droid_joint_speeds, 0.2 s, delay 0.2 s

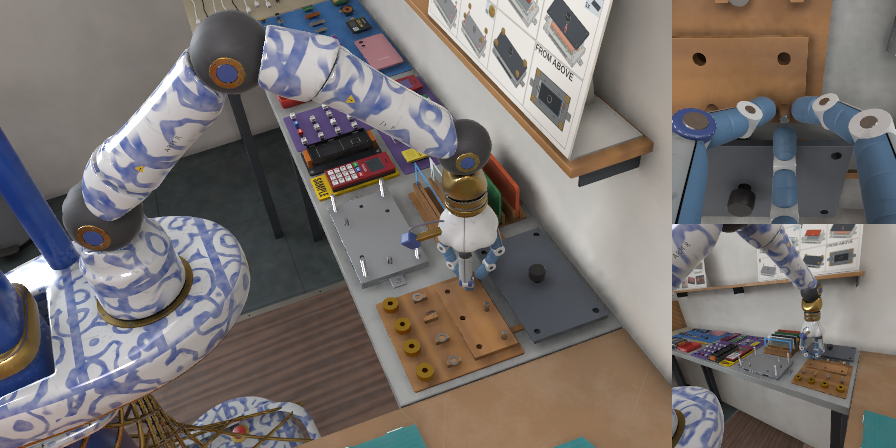R joints 24 43 2 89 -3 48 -74, 538 -207 883, 0 -1 -100, 60 80 -1, 15, tips 0 -16 146, 14 7 146, -13 8 146. Torso joints 541. Base. Camera 189 -841 1695, 18 72 -68, 91 -38 -17

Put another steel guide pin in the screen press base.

[0.00, 0.00, 0.00, 0.01, 0.00, -0.01, 0.00, 0.98, 0.000, 0.015, 0.000, -0.007, -0.007, 0.000, 0.012, -0.002, 0.001, 0.000, 0.000, 0.000, 0.00]
